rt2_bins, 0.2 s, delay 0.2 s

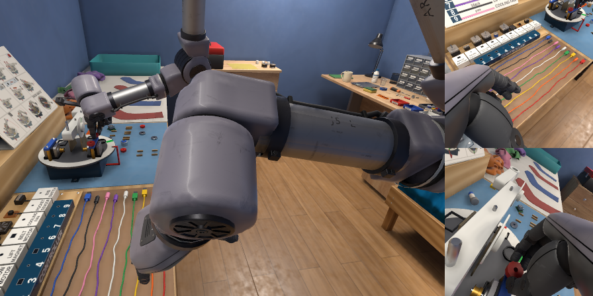R 305 -499 141, 9 -6 -99, -27 -96 4, 17, tips 14 29 124, 22 63 124, 5 60 124, -11 40 65, -27 38 58. L 179 211 268, -53 -26 -81, -77 55 32, 96, tips 15 12 123, 26 -105 124, 5 -106 125, -16 -106 122, -40 -102 103. Base. Camera 269 486 568, -38 -80 -46, -91 40 5

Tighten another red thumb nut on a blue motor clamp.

0 128 127 128 136 129 56 253 127 119 131 129 131 129 128 132 130 128 128 128 128 128 127 128 128 128 128 128 128 0 128 128 128 128 128 128 128 128 128 128 128 128 128 128 128 128 128 128
